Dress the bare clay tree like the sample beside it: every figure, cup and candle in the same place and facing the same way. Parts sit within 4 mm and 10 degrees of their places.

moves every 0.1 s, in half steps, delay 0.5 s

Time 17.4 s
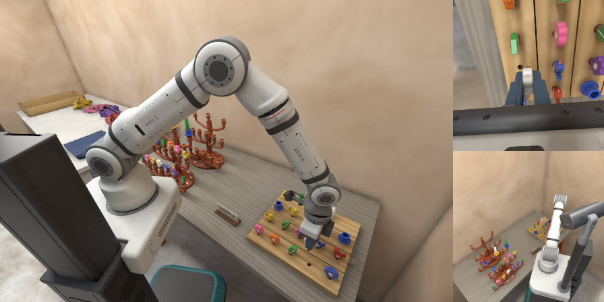C532 R554648346500600500564500577012e498515355

R437490588
R438490589
R440488590
R441486588
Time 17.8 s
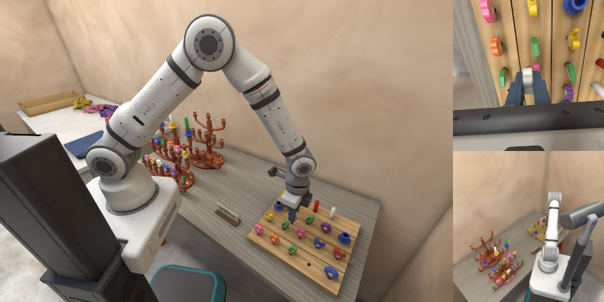C532 R545642366500600500564500577012e492506367

R443486589500498500500
R444486592
R444486592
R443486589502500501500
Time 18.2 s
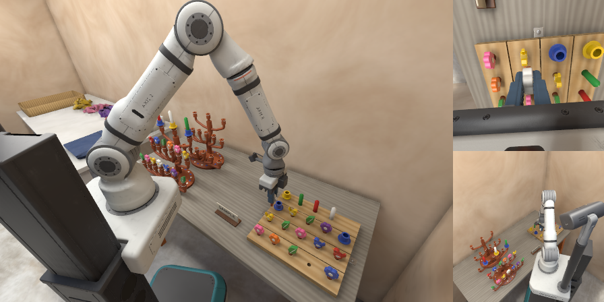C532 R531640386500600500564500577012e485499379

R441484588
R440484590
R440486590502498501500
R441486588
